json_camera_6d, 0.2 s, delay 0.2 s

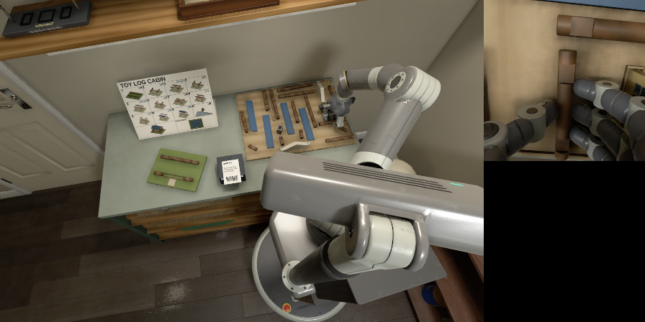R 456 -204 1302, 8 44 89, -18 -87 45, 14, tips 0 -19 175, 30 18 178, 0 18 178, -30 18 178. Base. Camera 1137, -7 -45 -89
{"arm": {"position": [0.456, -0.204, 1.302], "rotation": [-0.981, 0.194, -0.012, -0.179, -0.874, 0.451], "gripper": 0.014, "thumb": [0.000, -0.019, 0.175], "index": [0.030, 0.018, 0.178], "middle": [0.000, 0.018, 0.178], "ring": [-0.030, 0.018, 0.178]}, "base": [0.000, 0.000, 0.000]}

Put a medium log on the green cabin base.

{"arm": {"position": [0.455, -0.208, 1.294], "rotation": [-0.981, 0.194, -0.012, -0.179, -0.874, 0.451], "gripper": 0.000, "thumb": [0.000, -0.011, 0.172], "index": [0.030, 0.014, 0.176], "middle": [0.000, 0.014, 0.176], "ring": [-0.030, 0.014, 0.176]}, "base": [0.000, 0.000, 0.000]}
